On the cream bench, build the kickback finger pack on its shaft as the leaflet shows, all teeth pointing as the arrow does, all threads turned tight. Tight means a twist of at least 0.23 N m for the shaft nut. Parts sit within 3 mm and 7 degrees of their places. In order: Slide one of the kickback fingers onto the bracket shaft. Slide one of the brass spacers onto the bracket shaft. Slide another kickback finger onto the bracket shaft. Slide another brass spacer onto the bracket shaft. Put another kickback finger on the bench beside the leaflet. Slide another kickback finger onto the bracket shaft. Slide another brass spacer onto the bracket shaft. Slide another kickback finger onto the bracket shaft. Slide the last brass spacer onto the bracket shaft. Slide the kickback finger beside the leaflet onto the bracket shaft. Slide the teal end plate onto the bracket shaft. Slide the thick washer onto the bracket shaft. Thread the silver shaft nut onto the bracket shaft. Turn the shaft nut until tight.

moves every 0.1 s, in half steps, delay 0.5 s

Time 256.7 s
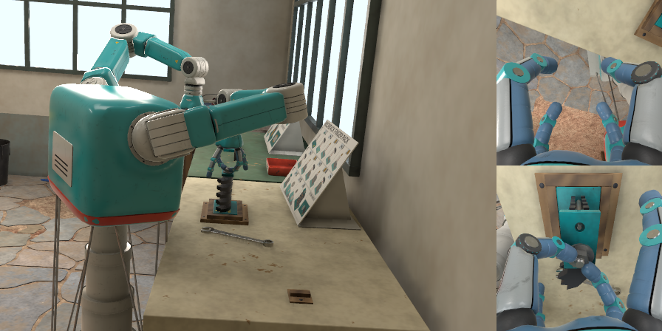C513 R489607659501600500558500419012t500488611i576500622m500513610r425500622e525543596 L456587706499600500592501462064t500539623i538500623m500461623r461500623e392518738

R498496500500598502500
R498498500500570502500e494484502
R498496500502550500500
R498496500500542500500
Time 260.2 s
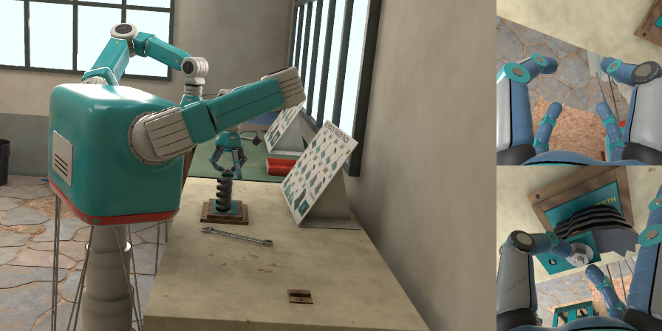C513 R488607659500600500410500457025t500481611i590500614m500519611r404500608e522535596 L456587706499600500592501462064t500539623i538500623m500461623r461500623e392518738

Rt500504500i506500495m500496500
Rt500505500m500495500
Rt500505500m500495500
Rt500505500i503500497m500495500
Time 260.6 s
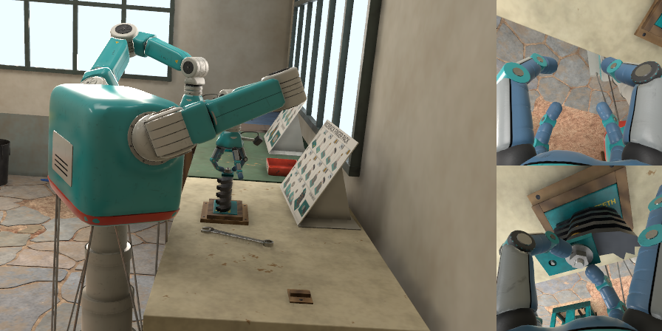C513 R489607658500600500410500456025t500481611i590500614m500519611r404500608e522535596 L456587706499600500592501462064t500539623i538500623m500461623r461500623e392518738

Rt500504500m500495500
Rt500502498m500496497
Rt500508493i499500500m500486489r502500502
Rt500514488i498500502m500479481r505500504
Rt500515487i496500503m500477479r507500505
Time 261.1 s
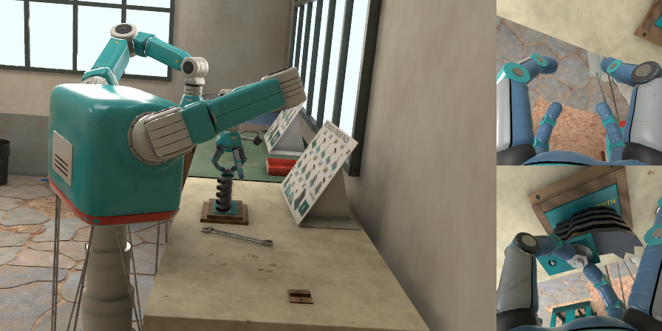C513 R489607658500600500410500456016t500486611i595500610m500515611r404500608e522535596 L456587706499600500592501462064t500539623i538500623m500461623r461500623e392518738

R500498500500510500500t500516487i496500503m500476479r506500504
R498498500500520500500i496500503r505500504
R498498500500524500500i495500504r506500504
R498498500500526500500
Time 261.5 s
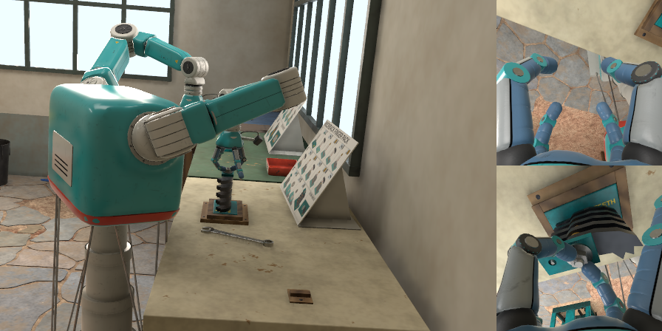C513 R489607658500600500410500456012t500488611i592500612m500513611r404500609e522535596 L456587706499600500592501462064t500539623i538500623m500461623r461500623e392518738

R498498500500526500500i498500502r506500504
R498498500502526500500r506500503
R498498500502526500500r506500503
R498498500500526500500i499500500
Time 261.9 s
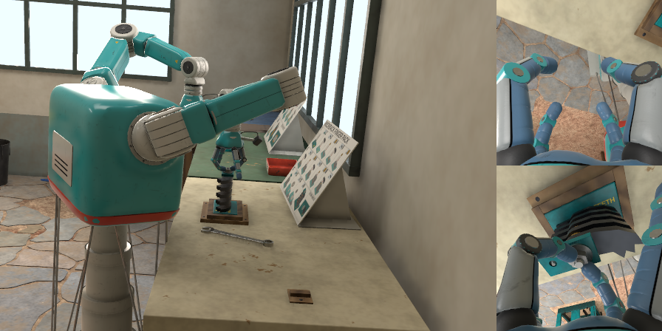C513 R489607658500600500407500463013t500488611i588500615m500513611r411500615e522534596 L456587706499600500592501462064t500539623i538500623m500461623r461500623e392518738

R498498500500526500500i498500501r505500502
R498498500500526500500
R500498500500526500500i496500502
R500498502500526500500
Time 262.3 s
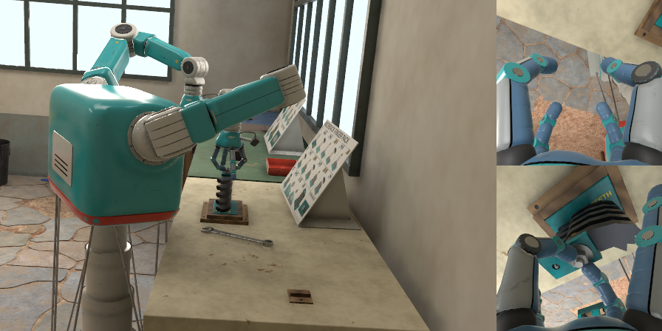C513 R489607658500600501402500481013t500488611i584500618m500514611r419500619e521533596 L456587706499600500592501462064t500539623i538500623m500461623r461500623e392518738

R500500502500526500500
R500500502500526500500i497500502m500475477
R500498502500526500500
R500498502500528500500
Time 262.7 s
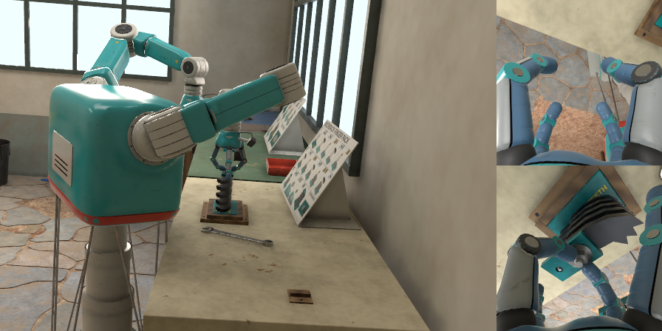C513 R489607658500600500400500499013t500487611i583500619m500514612r424500621e521532596 L456587706499600500592501462064t500539623i538500623m500461623r461500623e392518738

R500498502502528500500i500500499
R500500502502524500500
R500500502500516500500
Ri498500501
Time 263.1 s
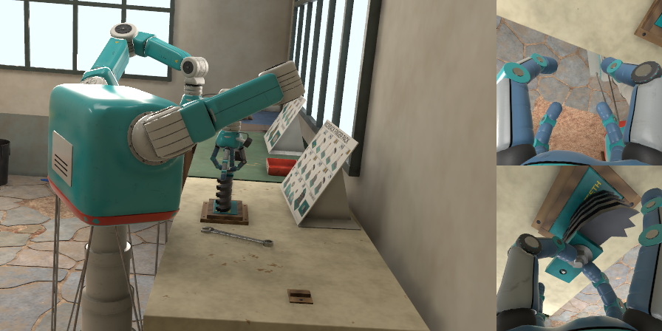C513 R489607658500600500401500517013t500487611i579500621m500514612r425500622e520531596 L456587706499600500592501462064t500539623i538500623m500461623r461500623e392518738

hold
hold
Rt500509494i499500500m500485490
Rt500500499i502500499m500499500
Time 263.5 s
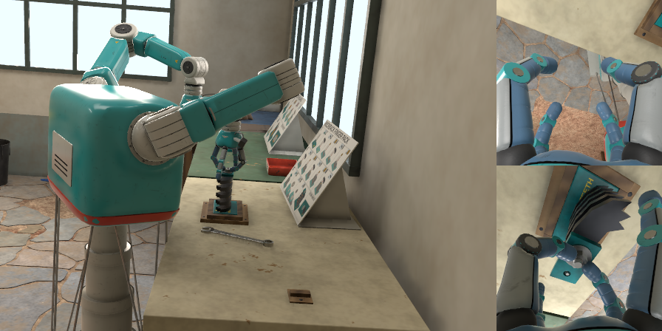C513 R489607658500600500406500533014t500487612i578500621m500514612r425500622e520530596 L456587705499600500592501462064t500539623i538500623m500461623r461500623e392518738

Rt500498500m500501500
Rt500497500i502500499m500503500
Rt500496500m500504500
R500498500t500495500i506500497m500505500r494500497
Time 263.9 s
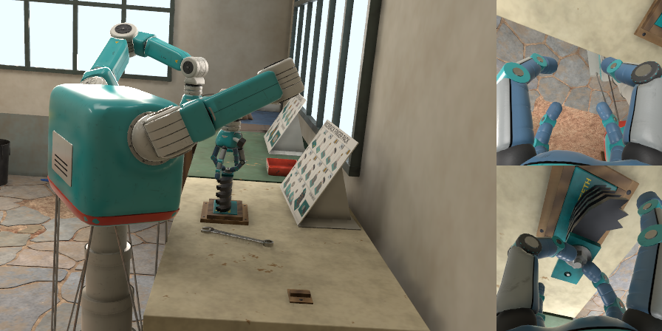C513 R489607658500600500406500534014t500487612i576500622m500514612r425500622e520530596 L456587706499600500592501462064t500539623i538500623m500461623r461500623e392518738

Ri511500494m500504499r487500493
Ri511500493m500502499r487500493
Ri511500492r486500491
Ri509500493r490500493
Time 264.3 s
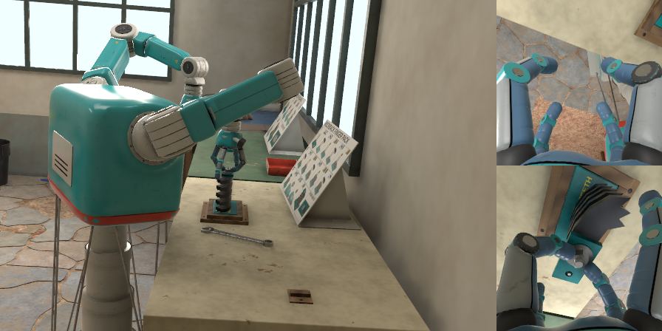C513 R489607658500600500406500535019t500484612i578500621m500516612r425500622e520530596 L456587706499600500592501462064t500539623i538500623m500461623r461500623e392518738

R498498498500478500500t500501500
R498498498500442500500i504500497r496500497
R500498500500438500500
R498496500500466500500
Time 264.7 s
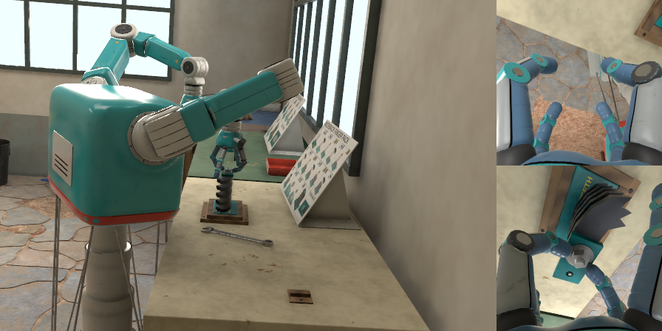C513 R489607659500600500406500535026t500480612i589500614m500520611r411500614e520530596 L456587706499600500592501462064t500539623i538500623m500461623r461500623e392518738

hold
hold
hold
Rt500505500m500495500
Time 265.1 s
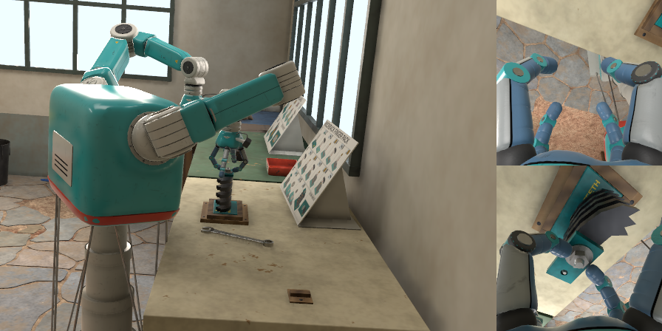C513 R489607659500600500400500505025t500481612i596500609m500520611r404500609e521532596 L456587706499600500592501462064t500539623i538500623m500461623r461500623e392518738

hold
Rt500505500m500495500
Rt500505500m500495500
Rt500501500m500495500
Rt500501499m500499499
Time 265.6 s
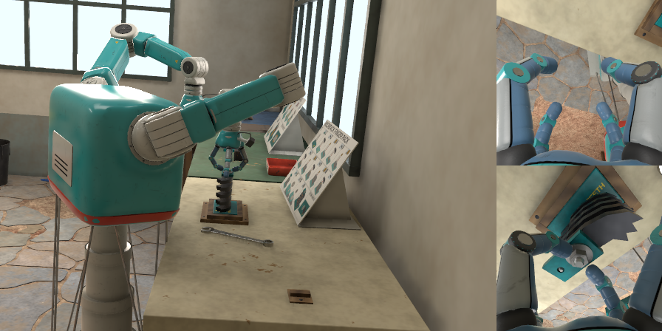C513 R489607659500600500400500501025t500481612i596500609m500519611r404500609e521533596 L456587706499600500592501462064t500539623i538500623m500461623r461500623e392518738

Rt500507494i498500502m500490492r501500501
Rt500513489i495500504m500482484r503500503
Rt500516486m500477480r506500505
Ri495500504r507500505
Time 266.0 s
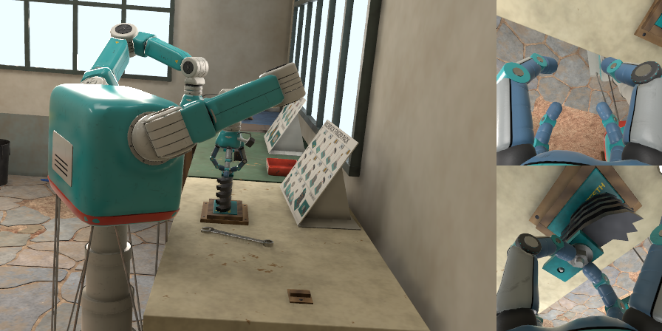C513 R489607659500600500400500501014t500487612i596500609m500514612r404500609e521533596 L456587706499600500592501462064t500539623i538500623m500461623r461500623e392518738

R500498500500506500500t500516487i495500504m500477480r506500504
R500498500500516500500i495500504r505500504
R500498500500524500500i494500504r506500504
R500498500500528500500
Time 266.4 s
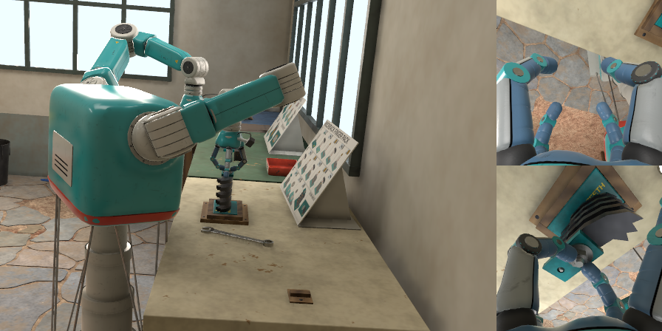C513 R489607659500600500400500501012t500488611i592500612m500513610r407500611e521533596 L456587706499600500592501462064t500539623i538500623m500461623r461500623e392518738

R500500498500528500500t500516486i496500502m500476479
R500500500502528500500i496500502r503500502
R500500500500528500500i495500503m500476478r504500502
R500500502500528500500i495500503
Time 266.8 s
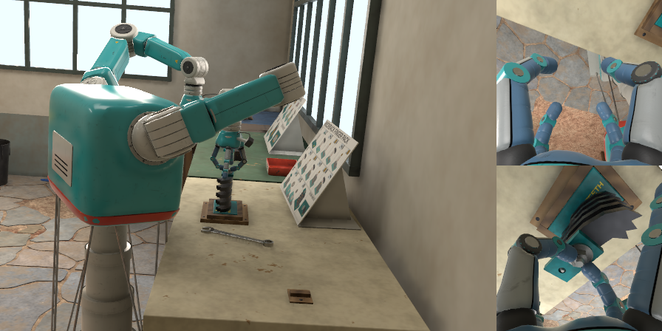C513 R489607659500600500401500510013t500488611i587500616m500514611r414500616e521532596 L456587706499600500592501462064t500539623i538500623m500461623r461500623e392518738

R500500502500528500500
R502500502502530500500
R502500504500524500500i499500500r502500501
hold
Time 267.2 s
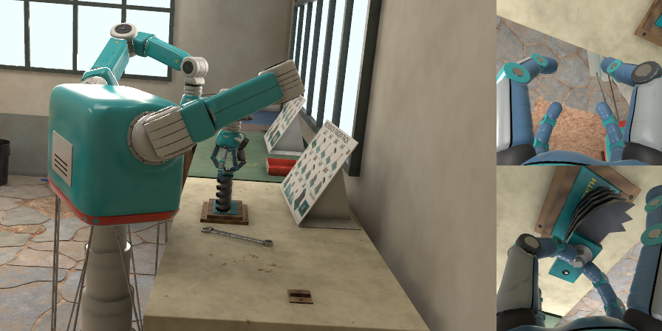C513 R489607658500600500404500529014t500487612i581500619m500514612r419500620e520531596 L456587706499600500592501462064t500539623i538500623m500461623r461500623e392518738

hold
Rt500513489i499500500m500480484
Rt500505497i500500501m500492496r499500500
Rt500499500i501500500m500501500
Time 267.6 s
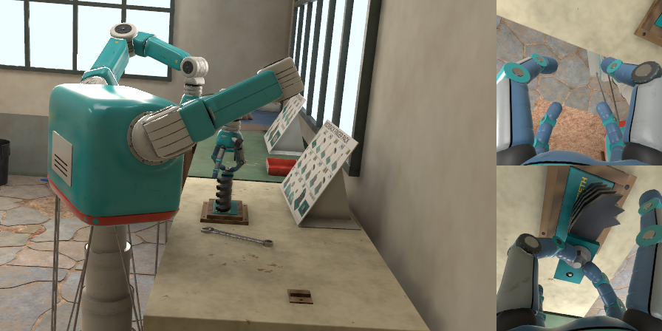C513 R489607658500600500411500546014t500487612i578500621m500514612r421500621e520530596 L456587705499600500592501462064t500539623i538500623m500461623r461500623e392518738

Rt500498500i501500500m500502500
Rt500496500i499500500m500504500
Rt500495500m500504500
Rt500491500i508500495m500510500r494500496
Rt500493499i512500493m500507499r492500495
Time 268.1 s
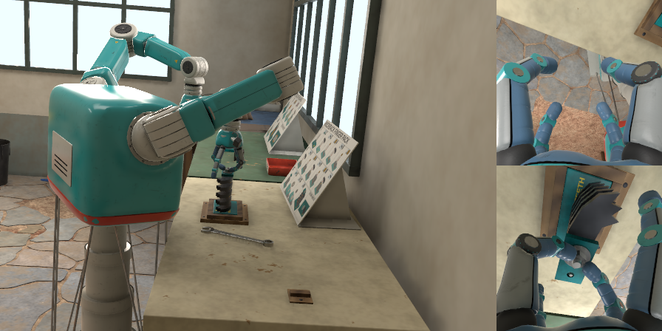C513 R489607658500600500412500547014t500487612i578500621m500514612r422500621e519530596 L456587706499600500592501462064t500539623i538500623m500461623r461500623e392518738

Ri511500493r487500491
Ri511500492m500501500r488500491
Ri509500493r491500493
Rr494500495
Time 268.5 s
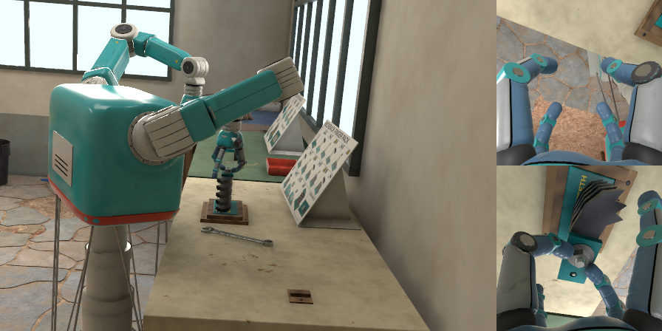C513 R489607659500600500412500547026t500481612i578500621m500519612r421500621e519530596 L456587706499600500592501462064t500539623i538500623m500461623r461500623e392518738

hold
hold
R498494498i501500499
R498478498r499500499
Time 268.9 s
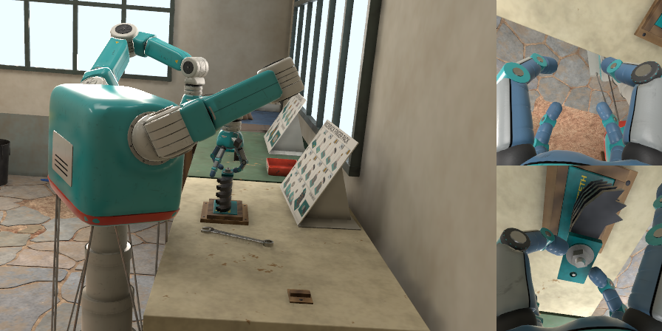C513 R489607659500600500412500547035t500476611i592500612m500524611r407500612e519530596 L456587706499600500592501462064t500539623i538500623m500461623r461500623e392518738

R500460496
R505446486502498500500
R514438469502494500500
R528446444500488500500
R541460423500484500500
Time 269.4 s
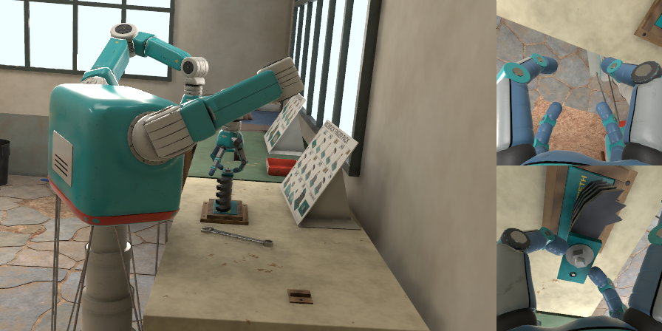C513 R489606658500600500412500547035t500476611i596500609m500524611r405500609e519529596 L456587706499600500592501462064t500539623i538500623m500461623r461500623e392518738

R546474413500482500500
R548480411498482498500e522492403
R548484411498482498500e517496401
R548486409498484500500e515504397
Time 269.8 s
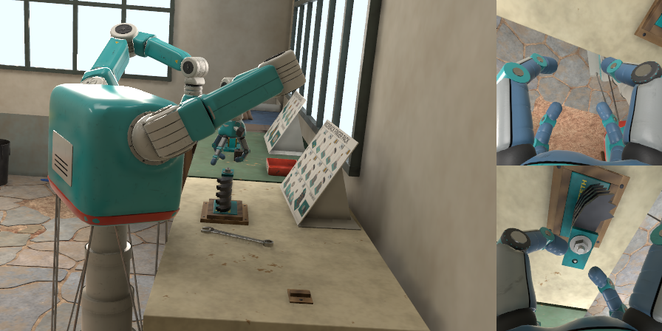C513 R492595654500600501411500545035t500476611i596500609m500524611r404500608e522523586 L456587706499600500592501462064t500539623i538500623m500461623r461500623e392518738

R548488409500484500500e509508396
R548490411500484500500
R544490417498484500500
R539490424498486500500
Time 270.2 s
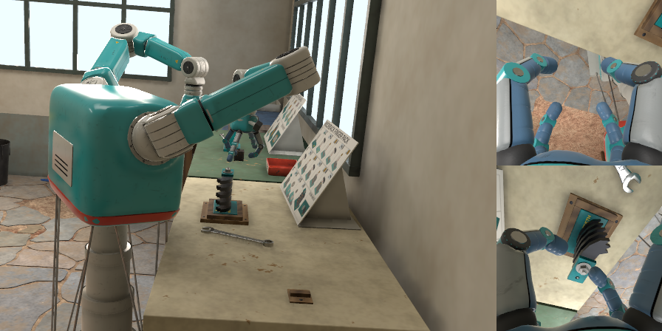C513 R502590636501600501405500533035t500476611i596500609m500524611r404500608e527522565 L456587706499600500592501462064t500539623i538500623m500461623r461500623e392518738

R532492438500490500500
R525494452500492500500
R514496473
hold
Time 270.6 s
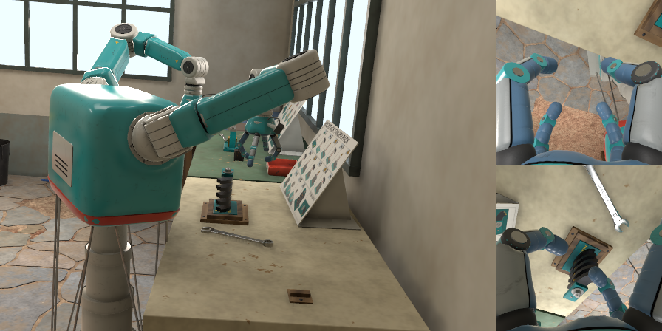C513 R513588617500600501402500521035t500476611i596500609m500524611r404500608e528524543 L456587706499600500592501462064t500539623i538500623m500461623r461500623e392518738

hold
R498498500
hold
hold
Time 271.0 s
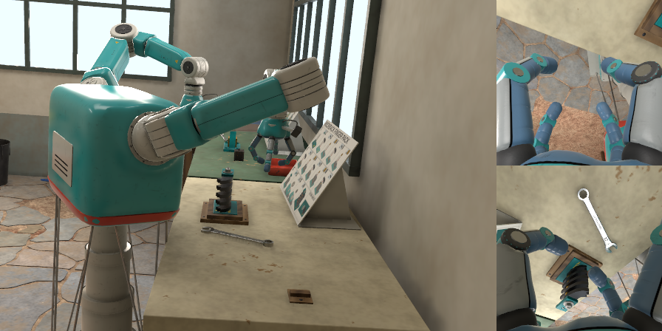C513 R520587605500600501401499513035t500476611i596500609m500524611r404500608e526527531 L456587706499600500592501462064t500539623i538500623m500461623r461500623e392518738

hold
hold
hold
hold
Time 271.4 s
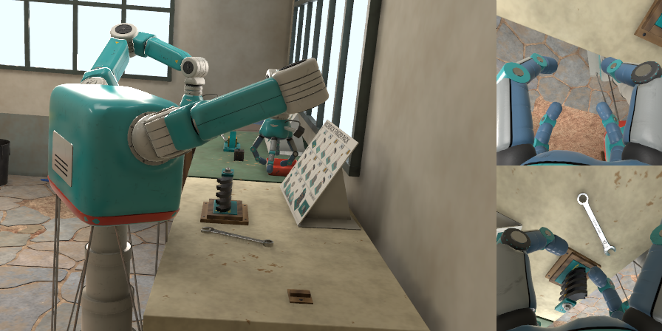C513 R520587604500600501401500513035t500476611i596500609m500524611r404500608e526527531 L456587706499600500592501462064t500539623i538500623m500461623r461500623e392518738

hold
hold
hold
hold
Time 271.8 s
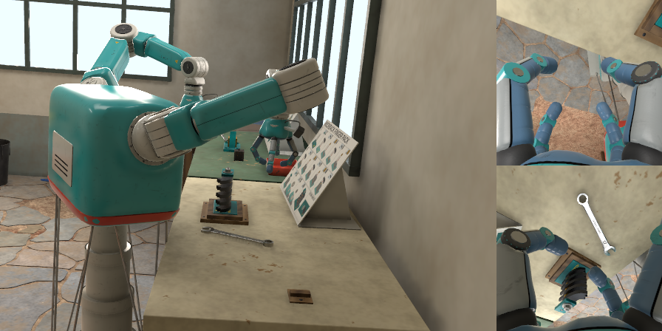C513 R520587604500600501401500513035t500476611i596500609m500524611r404500608e526527531 L456587706499600500592501462064t500539623i538500623m500461623r461500623e392518738

hold
hold
hold
hold
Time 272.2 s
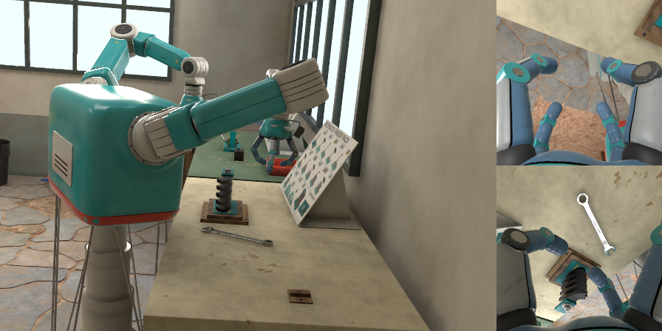C513 R520587604500600501401500513035t500476611i596500609m500524611r404500608e526527531 L456587706499600500592501462064t500539623i538500623m500461623r461500623e392518738

done
